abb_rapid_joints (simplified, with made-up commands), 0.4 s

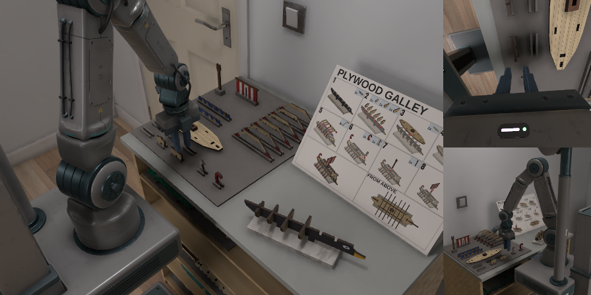R joints -16 12 2 140 -2 28 114, 358 95 78, 0 -1 -100, 100 -8 0, 22. Torso joints 528. Base. Camera -158 -674 840, 50 58 -65, 73 -68 -5
MoveAbsJ [-15.6,11.8,2.5,140.1,-1.8,27.9,114.4], v10, fine, tool0;
g_MoveTo 22.1;
Set_torso [528.4];
Set_base [0.0,0.0,0.0];

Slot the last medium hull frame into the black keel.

MoveAbsJ [-16.9,15.9,4.0,139.9,-1.9,24.1,115.1], v80, fine, tool0;
Set_base [0.1,0.0,0.0];
